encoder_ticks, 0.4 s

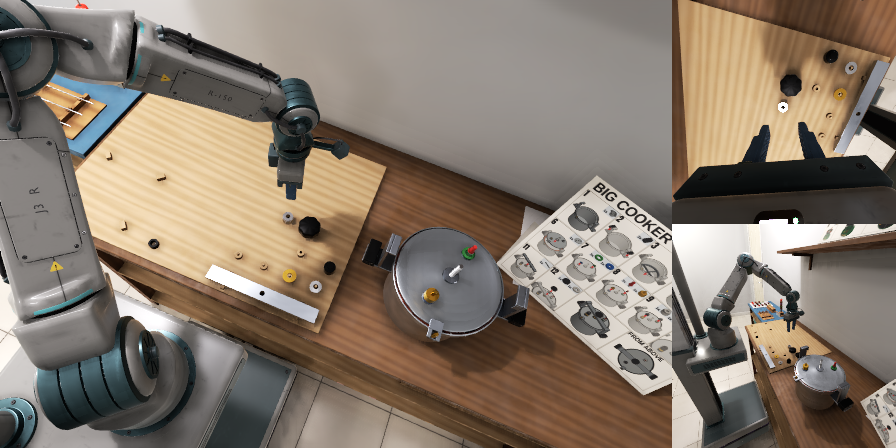R joints -41 43 -68 115 49 57 20, 497 -73 960, 0 1 -100, -95 -31 0, 40. Torso joints 532. Base. Camera 100 -247 1626, 46 7 -88, 36 -93 11
1580,2536,1272,3361,2605,2701,2273,40,532,0,0,2048

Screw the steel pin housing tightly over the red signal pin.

1641,2603,1400,3381,2707,2599,2186,40,532,0,0,2048
